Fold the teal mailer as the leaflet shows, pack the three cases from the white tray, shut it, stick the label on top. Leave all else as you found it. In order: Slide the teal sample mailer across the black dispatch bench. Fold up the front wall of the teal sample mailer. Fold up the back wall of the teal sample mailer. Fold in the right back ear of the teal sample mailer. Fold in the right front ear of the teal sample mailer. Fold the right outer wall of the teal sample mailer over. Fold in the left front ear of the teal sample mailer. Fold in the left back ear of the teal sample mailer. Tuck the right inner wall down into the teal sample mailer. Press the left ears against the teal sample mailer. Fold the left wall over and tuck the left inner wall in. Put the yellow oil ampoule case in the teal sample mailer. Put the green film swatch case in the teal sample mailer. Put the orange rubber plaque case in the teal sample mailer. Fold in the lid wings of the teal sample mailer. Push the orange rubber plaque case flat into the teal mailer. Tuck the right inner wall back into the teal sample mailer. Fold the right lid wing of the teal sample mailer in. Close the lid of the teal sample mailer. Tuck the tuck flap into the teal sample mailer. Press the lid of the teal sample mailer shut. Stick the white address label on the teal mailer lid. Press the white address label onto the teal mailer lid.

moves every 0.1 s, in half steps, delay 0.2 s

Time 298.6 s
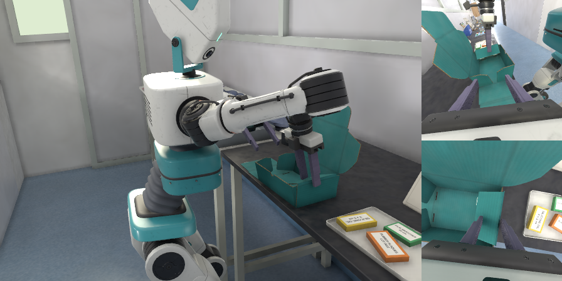C520 R569631510520598507539498408052e552544433 L546624575533543416406509468084e459575664

L534508430471496491500
L519514454482498492500
L507514485494500496488
L500512500
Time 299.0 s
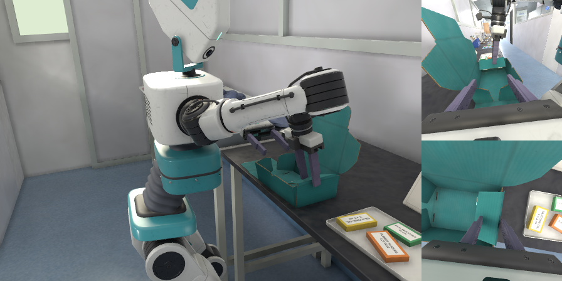C520 R569631510520598507539498408052e552543433 L552624560538524410408499461089e468584662

L498510501500500500477
L497506499
L497506499500500500489
L497508499
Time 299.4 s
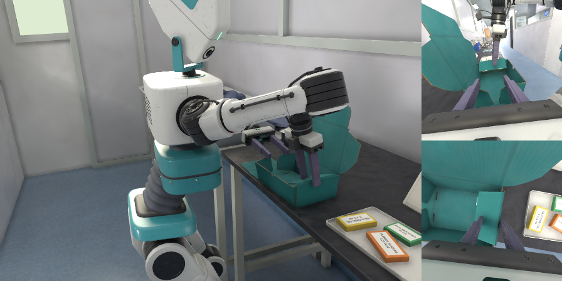C520 R569631510520598507539498408052e552543433 L553626558538521410408500461066e469588661

L500510500
hold
L501508502
hold
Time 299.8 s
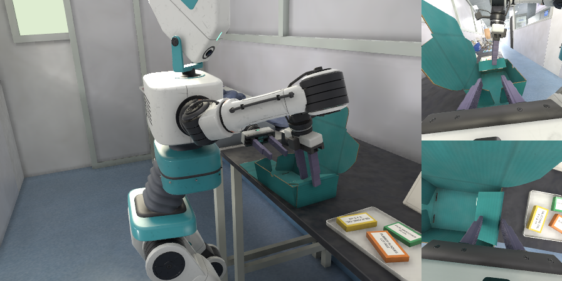C520 R569631510520598507539498408052e552543433 L552627558538520410408500461055e469589661

hold
L494496502501498502505
L491486503501496502540
L492486501501498502540
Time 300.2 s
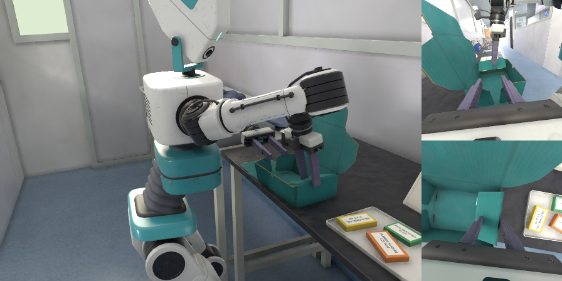C520 R569631510520598507539498408052e552543433 L552627558538520410408501461055e469589661

L498494501501500502540
L500500500500500500523
hold
hold
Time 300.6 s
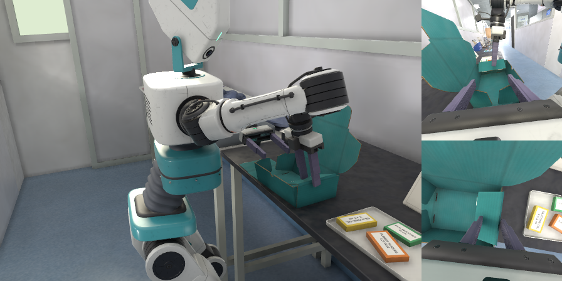C520 R569631510520598507539498408052e552543433 L551625558539521411409500460101e467587661

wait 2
L500502500
L500510500
L500518500
L500514500
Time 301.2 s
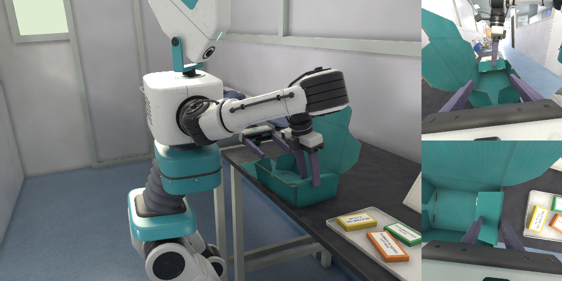C520 R569631510520598507539498408052e552543433 L551625558540521411409500459106e467587661

L501512502501500502491
L500514500
L502514499503498501482
hold
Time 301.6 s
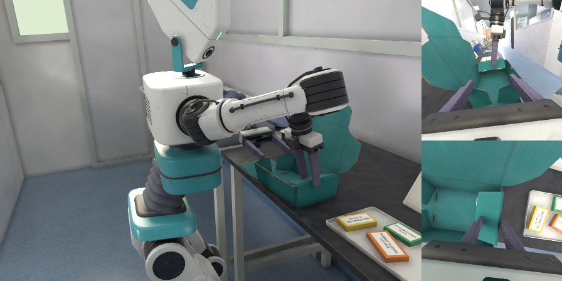C520 R569631510520598507539498408052e552543433 L551626558539520410408500460106e467588661

L502516499503500501473
L501512497
L501510497503500501491
L501512497
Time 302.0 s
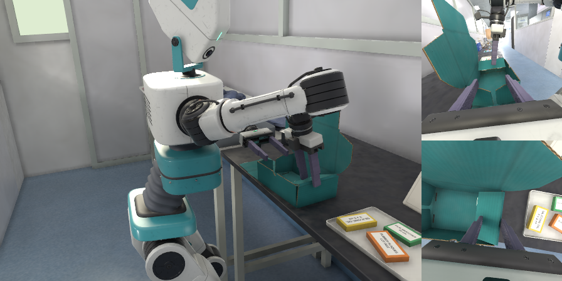C520 R569631510520598507539498408052e552543433 L551627558540520410408500460078e467589661

hold
L500510500
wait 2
R502520499503498501503
R503538497503496503495
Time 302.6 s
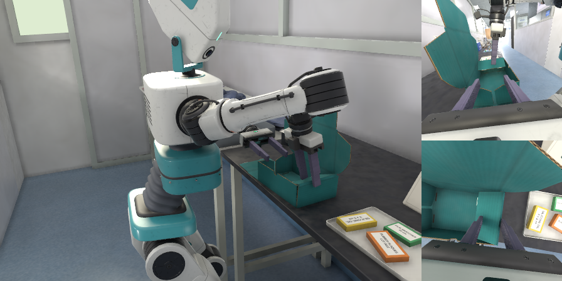C520 R569631510520598507539498408052e552543433 L551628557539520410408500460069e468589661

R504546494
R504544494500498500484
R504542494
R503536497e506512504
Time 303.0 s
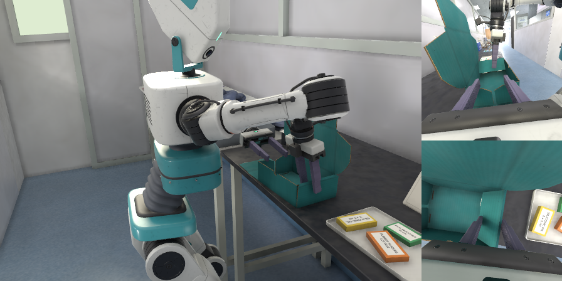C520 R569638509518598509541500409047e553547432 L551628557539520410408500460069e468589661

R501522497e503506503
R501506497500500500490
R503500497
R504496494500500500490
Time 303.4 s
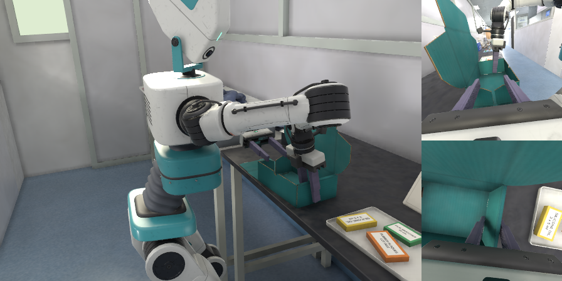C520 R569645508519598508541500409039e554550433 L551628557539520410408500460069e468590661

R505494492500500500491
R504496492
R504498492
hold
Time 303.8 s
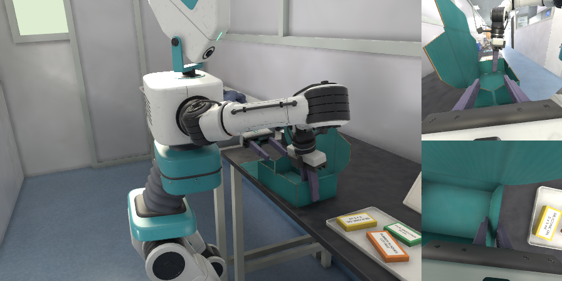C520 R570644507518598509541500409020e553550432 L551628557539520410408500460069e468590661

hold
R501500497500500500479
hold
L501510502
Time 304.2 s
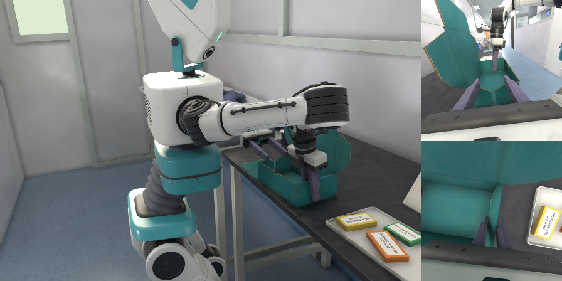C520 R570644507518598509541501409021e552550431 L551628557539520410408500460069e468590661

hold
hold
hold
hold
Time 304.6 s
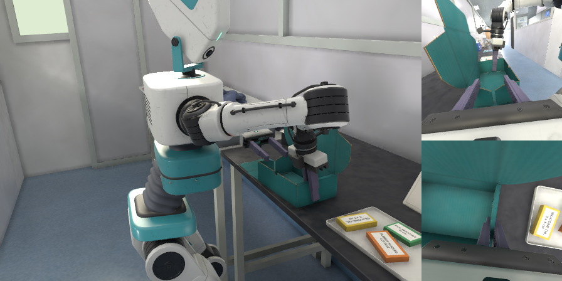C520 R571644506519598508541500409009e552550431 L551628557539520410408500460069e468590661

R499506503
R501514502
R500520500
R502526499500498500500
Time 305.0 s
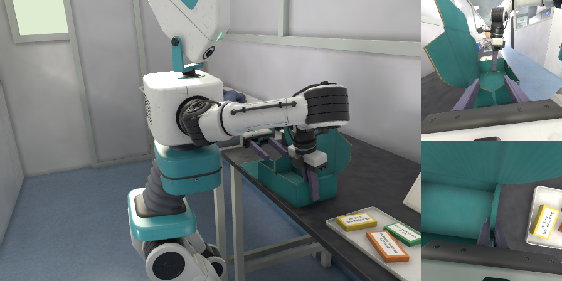C520 R571645506519598508541500409009e553551431 L551628557539520410408500460069e468590661

R501528497
hold
hold
R502526499
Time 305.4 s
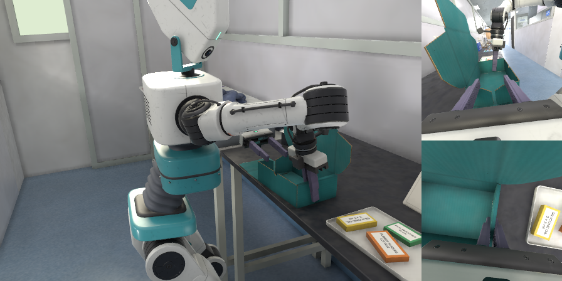C520 R571645506519598508541500409009e553551431 L551628557540520410408500460069e468590661

R502516499
R500508500
R500504500
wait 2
R500504500500498500522
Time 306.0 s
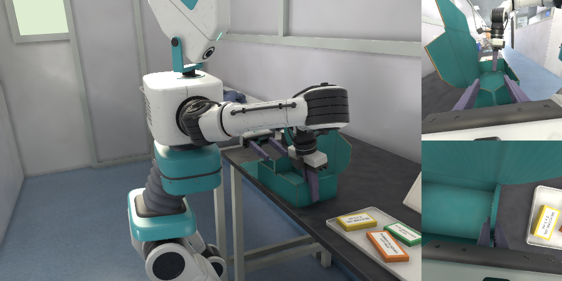C520 R571645506519598508541500409009e553551431 L551628557539520410408500460069e468590661

hold
hold
hold
hold
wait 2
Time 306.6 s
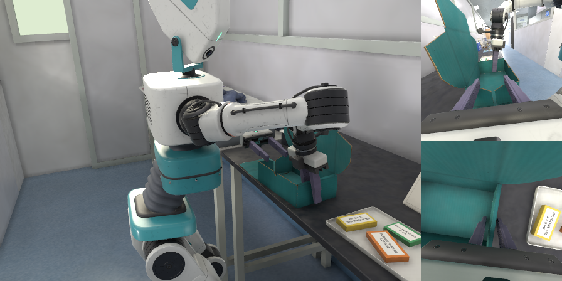C520 R570645506519598508541500409031e553551431 L551628557539520410408500460069e468590661

R502500499
R502480499496500500500e500480504
R502446499487502494500e501458521
R500422500482500492500e500444536
R500410500479500491500
R500428500482500492500
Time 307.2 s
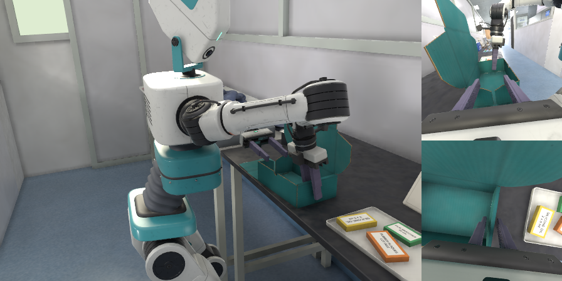C520 R571640506521598504541495409031e553547433 L551628557539520410408500460069e468590661

R500466500
hold
hold
R501502502500500500470
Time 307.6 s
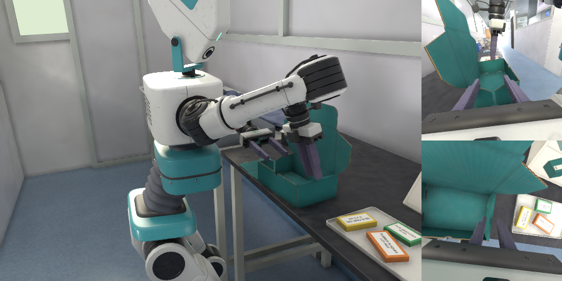C520 R570625506526596493541483410031e552537439 L551628557539520410408500460069e468590661

hold
hold
hold
hold
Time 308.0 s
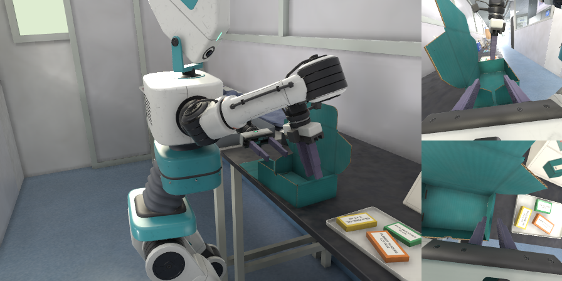C520 R571625506526596493541483410031e552537439 L551628557539520410408500460069e468590661

hold
hold
hold
R500508500
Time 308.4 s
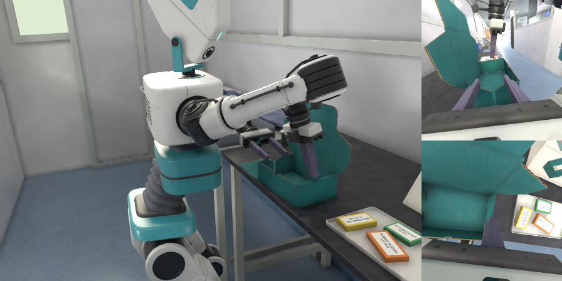C520 R571625506526596493541483410000e552537439 L551628557539520410408500460069e468590661

R501518502
R499524503
R499526503
R499530503
hold
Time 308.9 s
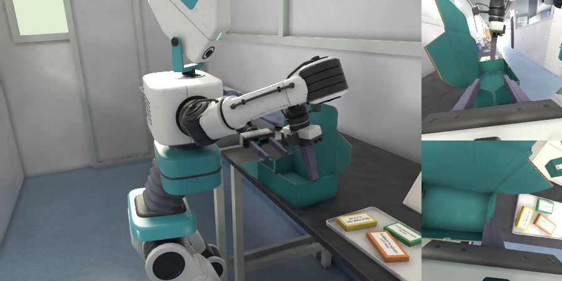C520 R570627506527596493541482410000e553538440 L551628557539520410408500460069e468590661

hold
R499510503
R501496502504500505530
R502494499508500505500
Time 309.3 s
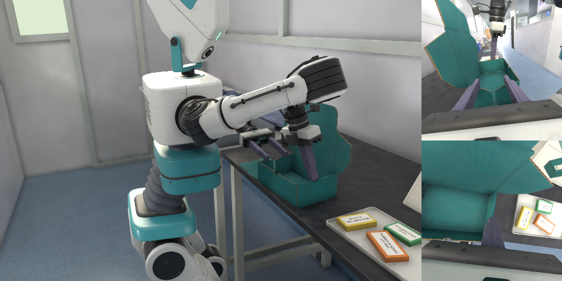C520 R570627506527596492540481410000e553538440 L551628557540520410408500460069e468590661

R503498497510500503500
R501502497507500502500
hold
hold
